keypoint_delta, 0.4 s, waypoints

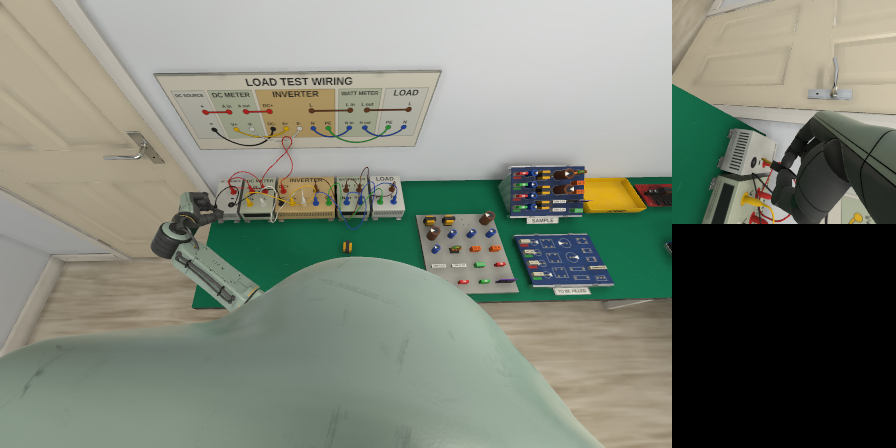R -389 735 461, 45 66 60, -81 3 58, 0, tips 22 44 128, 25 67 130, 8 54 76, -13 52 67. Base. Head 15 61. Camera 884, 0 88 48, 100 0 0

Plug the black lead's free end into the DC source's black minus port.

R489526539525443527526442529t504520488i504481487m500500500r500500500 B500500500 E501500
